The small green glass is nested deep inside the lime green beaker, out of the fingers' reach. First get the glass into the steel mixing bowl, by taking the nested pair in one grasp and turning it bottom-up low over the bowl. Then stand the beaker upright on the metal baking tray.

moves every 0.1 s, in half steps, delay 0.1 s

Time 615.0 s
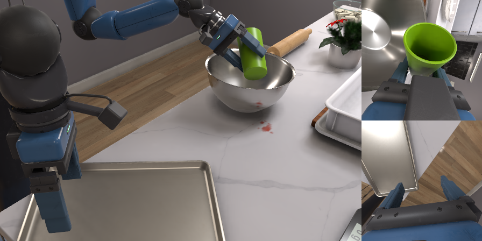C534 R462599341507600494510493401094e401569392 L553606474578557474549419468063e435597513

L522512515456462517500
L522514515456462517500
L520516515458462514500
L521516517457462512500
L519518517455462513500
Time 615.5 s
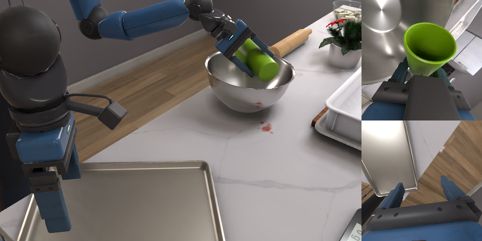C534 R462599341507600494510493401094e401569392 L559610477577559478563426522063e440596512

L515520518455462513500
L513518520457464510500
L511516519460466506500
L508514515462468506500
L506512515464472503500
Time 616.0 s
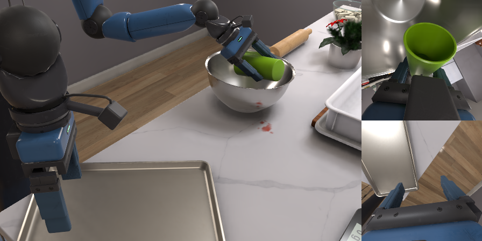C534 R462599341507600494510493401094e401569392 L564616482579558481553451569063e441596513

L508506513467476499500
L506500511471480494500
L505494507476486489500
L507492505480490485500
L507488503485492482500
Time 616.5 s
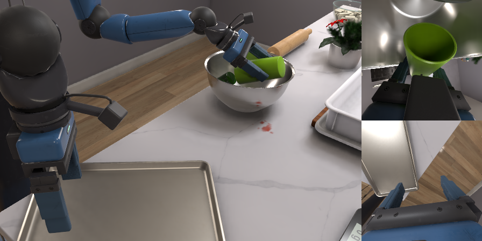C534 R462599341507600494510493401094e401569392 L566617485584551481536474590063e439597514

L506488501489496479500
L506486499491498477500
L506484501493498477500
L504482501493500477500
L502478500493500477500
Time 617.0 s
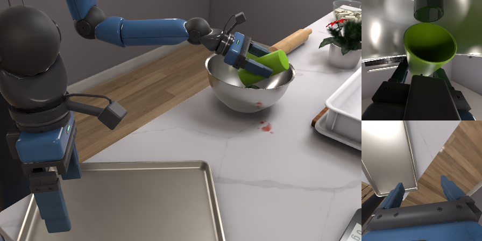C534 R462599341507600494510493401094e401569392 L568614486593531480527479594063e435598515

L500472500495500477500
L500468500494500475500
L500460500494500471500
L500456500493500469500
L498458500494500473500
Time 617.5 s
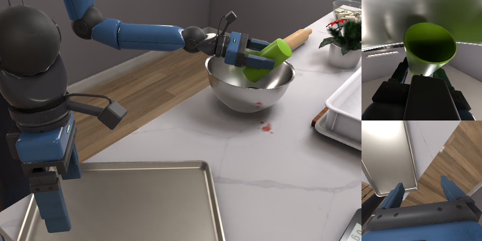C534 R462599341507600494510493401094e401569392 L569606486598506479522479595063e433598515

L498462500495500477500
L498472498496500484500
L498480498499500490500
hold
L498496500
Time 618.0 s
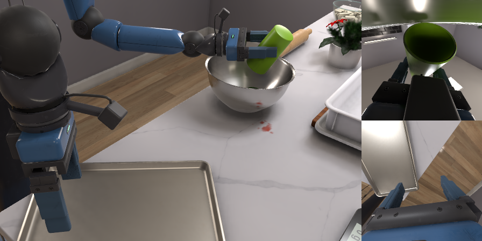C534 R462599341507600494510493401094e401569392 L568597486597487479518479596063e433598515

hold
hold
L495500493504502501500
L490502487511504504500
L486502486513502504500
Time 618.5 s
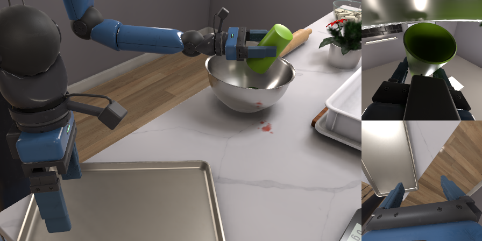C534 R462599341507600494510493401094e401569392 L567597485597488478519476595063e433598515

L486500486512502502500
L488500488515502504500
L488498486515502504500
L486500484513504504500
L485500482515506504500
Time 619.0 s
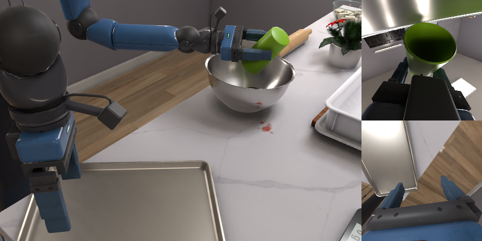C534 R462599341507600494510493401094e401569392 L564597481597495475521465591063e430598515

L471500466531510506500
L454502448550514507500
L447502439559518505500
L446502437561522503500
L446502435559524499500
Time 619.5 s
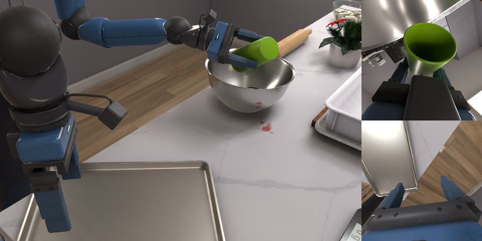C534 R462599341507600494510493401094e401569392 L554598469593512465534433567063e425599516

L446502437558526498500
L447502439556528494500
L447502439555532490500
L447502439553534486500
L445502439552534484500
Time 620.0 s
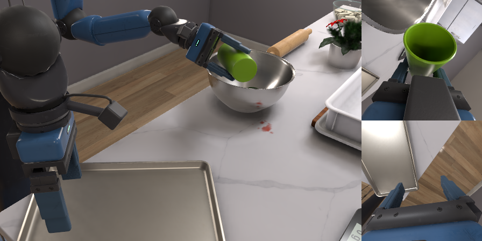C534 R462599341507600494510493401094e401569392 L539599451583530453539409512063e421599516

L445506441550536483500
L447506441548536481500
L447508441547538477500
L449510441545538475500
L449512443543540476500
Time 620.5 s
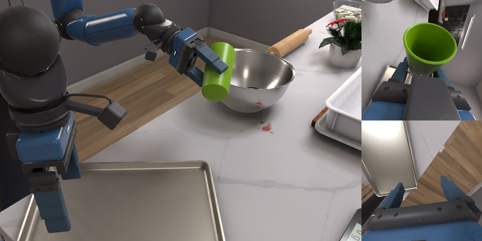C534 R462599341507600494510493401094e401569392 L523601435572539443515411458063e421599516

L447512443543540474500
L447514443540540472500
L447516443540542470500
L447518443538542468500
L447520443536542468500
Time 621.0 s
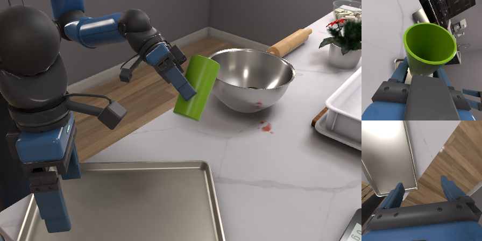C534 R462599341507600494510493401094e401569392 L509605418560546434471436429063e422599514

L447522443534542469500
L447526441534544467500
L445528439531544465500
L442534438529544465500
L440548438526542468500
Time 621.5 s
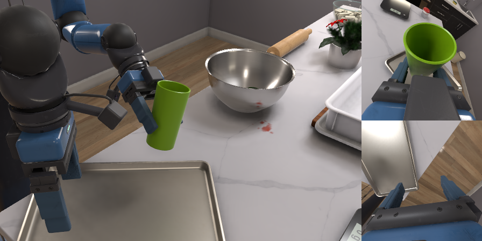C534 R462599341507600494510493401094e401569392 L494612402547551428428476435063e423599510

L442560438520538473500
L455572452513528480500
L471576470506516489500
L486564488501508496500
L495548497
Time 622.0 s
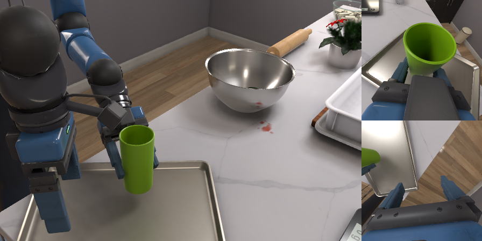C534 R462599341507600494510493401094e401569392 L482631389538553424411500455063e424598505

L498532502
L500520502
L500514502
L500508500
L500504500
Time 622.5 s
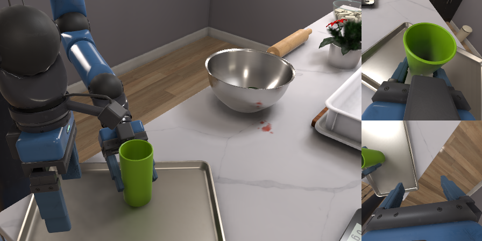C534 R462599341507600494510493401094e401569392 L482638389537553424410500456063e424598505

hold
hold
L500502500500500500519
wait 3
L500500500
hold
